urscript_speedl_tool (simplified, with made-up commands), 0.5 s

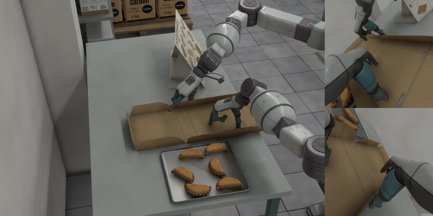R 34 1139 1555, -29 94 19, -75 -10 -65, 75, tips 21 -7 153, 21 123 155, 9 55 93. L 228 1175 1439, -1 100 -1, 95 1 -30, 73, tips 21 6 152, 21 -121 155, 8 -54 93. Base. Camera 1195, -3 60 80, 100 5 0

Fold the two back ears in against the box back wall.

right: speedl(in_tool([-0.001, -0.008, -0.007, 0.00, -0.01, 0.00]), a=5)
right: rq_move(91)
right: set_thumb([0.002, -0.001, 0.000])
right: set_index([0.000, 0.000, 0.000])
right: set_middle([0.000, 0.000, 0.000])
left: speedl(in_tool([0.000, 0.000, 0.000, 0.00, 0.00, 0.00]), a=5)
left: rq_move(106)
left: set_thumb([-0.001, -0.002, 0.001])
left: set_index([0.000, 0.000, 0.000])
left: set_middle([0.000, 0.000, 0.000])
set_base([0.000, 0.000, 0.000])
